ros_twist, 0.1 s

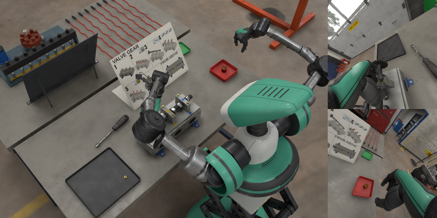R 472 -399 250, 0 0 -100, 97 -25 0, 23, tips 15 21 125, 15 73 125, 6 44 74, -10 40 66, -21 39 59. L 480 196 154, 0 0 -100, 37 -93 0, 0, tips 18 -36 105, 19 -57 107, 7 -44 70, -10 -40 62, -21 -39 56. Base. Camera -263 698 1404, 47 -38 -80, -65 -76 -2

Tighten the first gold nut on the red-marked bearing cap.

right_twist: {linear: {x: 0.000, y: 0.000, z: 0.000}, angular: {x: 0.00, y: 0.00, z: 0.00}}
right_gripper: {position: 0.023}
right_thumb: {thumb_x: 0.000, thumb_y: 0.000, thumb_z: 0.000}
right_index: {index_x: 0.000, index_y: 0.000, index_z: 0.000}
right_middle: {middle_x: 0.000, middle_y: 0.000, middle_z: 0.000}
right_ring: {ring_x: 0.000, ring_y: 0.000, ring_z: 0.000}
right_little: {little_x: 0.000, little_y: 0.000, little_z: 0.000}
left_twist: {linear: {x: 0.005, y: 0.014, z: 0.006}, angular: {x: -0.03, y: 0.00, z: -2.12}}
left_gripper: {position: 0.000}
left_thumb: {thumb_x: 0.000, thumb_y: 0.000, thumb_z: 0.000}
left_index: {index_x: -0.001, index_y: 0.010, index_z: -0.001}
left_middle: {middle_x: 0.000, middle_y: 0.000, middle_z: -0.017}
left_ring: {ring_x: 0.001, ring_y: 0.001, ring_z: -0.016}
left_little: {little_x: 0.000, little_y: 0.000, little_z: 0.000}
cmd_vel: {linear: {x: 0.000, y: 0.000}, angular: {z: 0.00}}
